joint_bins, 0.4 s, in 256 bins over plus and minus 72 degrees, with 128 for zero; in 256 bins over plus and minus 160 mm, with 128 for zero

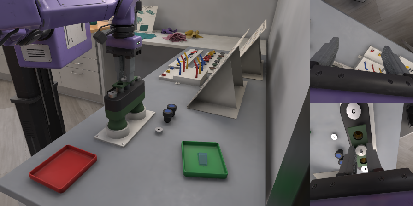R joints 124 75 67 127 -40 -113 17, 394 -277 1029, 0 0 -100, -95 32 0, 24. L joints 142 40 68 124 100 99 -137, 345 98 1114, 0 0 -100, 0 100 0, 94. Torso joints 752. Base. Camera 546 -909 1269, -8 89 -46, 99 10 2

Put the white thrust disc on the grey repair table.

135 123 129 116 140 118 126 49 128 128 128 128 128 128 128 255 128 128 128 128
